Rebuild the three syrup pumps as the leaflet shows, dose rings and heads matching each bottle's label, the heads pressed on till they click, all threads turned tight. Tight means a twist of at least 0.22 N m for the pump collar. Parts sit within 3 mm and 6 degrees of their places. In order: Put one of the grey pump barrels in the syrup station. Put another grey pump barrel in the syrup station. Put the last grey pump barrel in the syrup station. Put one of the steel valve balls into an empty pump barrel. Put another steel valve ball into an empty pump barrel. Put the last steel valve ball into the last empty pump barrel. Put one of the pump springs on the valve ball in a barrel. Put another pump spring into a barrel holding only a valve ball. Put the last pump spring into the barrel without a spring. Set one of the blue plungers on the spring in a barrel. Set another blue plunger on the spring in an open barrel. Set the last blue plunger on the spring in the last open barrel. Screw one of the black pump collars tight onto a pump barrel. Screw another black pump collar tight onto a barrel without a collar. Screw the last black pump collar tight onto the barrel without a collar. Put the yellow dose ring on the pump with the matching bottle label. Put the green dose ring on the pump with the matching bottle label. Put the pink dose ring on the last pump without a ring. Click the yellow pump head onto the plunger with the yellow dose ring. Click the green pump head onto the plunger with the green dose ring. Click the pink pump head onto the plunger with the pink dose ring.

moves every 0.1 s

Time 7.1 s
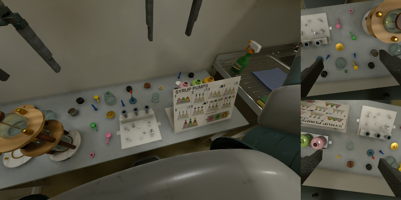C556 R518549347500600500403500475128e600498331 L412559311500600500403500475128e351507254 E485555

R496516495500500500460
R489534491500501500460
R482551487500501500460e489515515
R479558485500501500467e486516517
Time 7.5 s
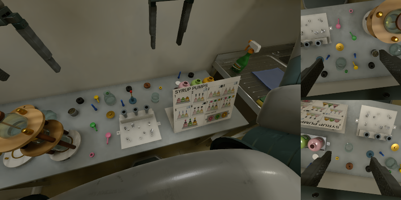C555 R514559346500600500403500476077e598501334 L412559311500600500403500475128e351507255 E485555

R478562484e483518518
R478563483500501501500e480521520
R479563483e477522520
R479563484500502501500
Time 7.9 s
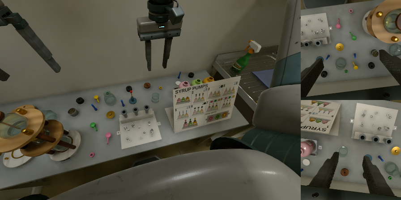C556 R508578341500600500403500477055e591507340 L412559311500600500403500475128e351507254 E485555

R479563484
R480564485e470529521
R482565486500501501500e471531520
R485566488e472534519
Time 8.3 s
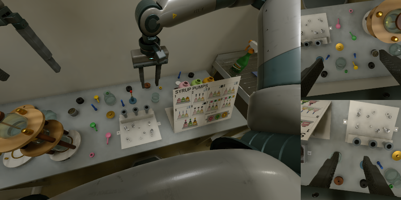C556 R500603336501600500402500478055e581516347 L412559311500600500403500475128e351507254 E485555

R489566491500501501500e476539518
R492566493500501501500e478541516
R495561494
R497554496500501500500
